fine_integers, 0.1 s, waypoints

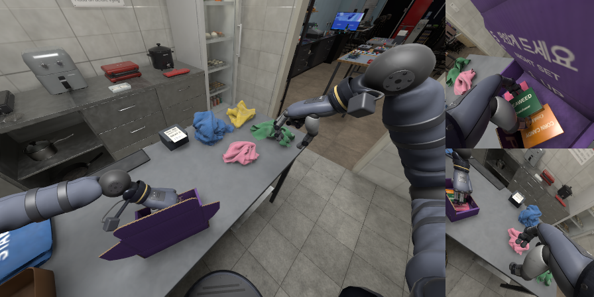R 432 -214 1146, 0 0 -100, 71 71 0, 41, tips 15 19 124, 23 75 125, 6 75 125, -10 41 66, -21 39 59. L 349 158 880, -8 -3 -100, -6 100 -3, 50, tips 15 -13 125, 24 -78 126, 6 -78 125, -10 -43 56, -22 -42 51. Base. Camera 132 -6 1418, 72 -5 -70, -7 -100 0
43165,-21426,114588,-11998,-29022,20,4094,1484,1910,12390,2333,7519,12517,639,7490,12504,-968,4061,6601,-2144,3873,5947,34923,15816,88035,907,-30603,430,4998,1515,-1324,12462,2388,-7828,12553,601,-7817,12541,-975,-4284,5605,-2178,-4157,5056,0,0,0

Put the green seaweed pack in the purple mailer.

43116,-21414,114536,-11891,-29032,52,4044,1536,1973,12399,2333,7560,12514,643,7506,12509,-971,4081,6567,-2124,3872,5947,34920,15845,88048,901,-30580,450,3616,1417,-1325,12462,2388,-7729,12553,601,-7717,12541,-991,-4263,5597,-2125,-4114,5085,-2,0,-4
